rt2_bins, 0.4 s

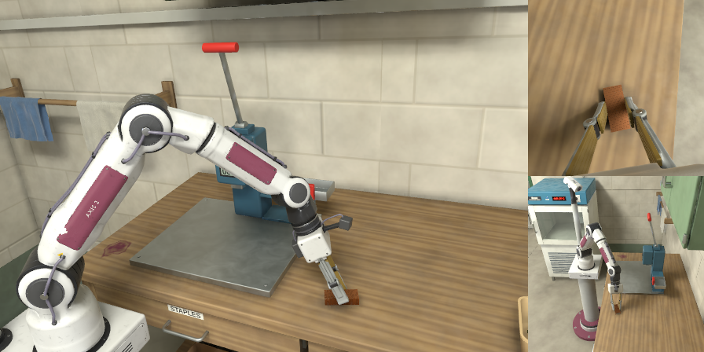R 351 -532 8, 6 -38 -92, -94 -34 8, 35. Camera -494 -783 699, 82 41 -40, 42 -91 -8

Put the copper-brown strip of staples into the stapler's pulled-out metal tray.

0 129 128 141 128 128 128 207
